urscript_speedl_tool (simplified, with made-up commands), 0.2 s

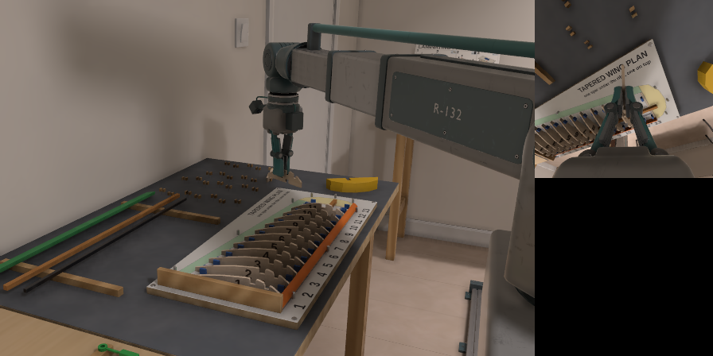R 36 314 1101, 0 100 0, 77 0 64, 3. Camera 397, 1 29 96, 100 -2 0

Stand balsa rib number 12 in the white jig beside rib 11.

speedl(in_tool([-0.097, 0.021, 0.001, 0.00, 0.01, -0.71]), a=5)
rq_move(255)
